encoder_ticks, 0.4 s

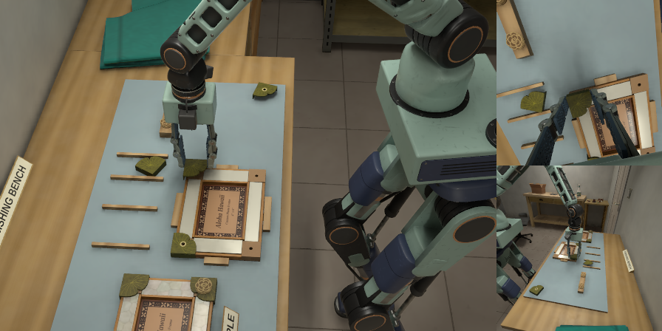R joints -21 43 -30 111 36 36 67, 487 -25 65, 0 0 -100, -99 16 0, 47. Torso joints 394. Base. Camera 457 893 1037, -6 -67 -74, -100 10 -1
1809,2535,1705,3311,2453,2455,2811,47,394,0,0,2048

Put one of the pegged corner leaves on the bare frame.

1819,2551,1719,3309,2465,2439,2802,38,394,0,0,2048
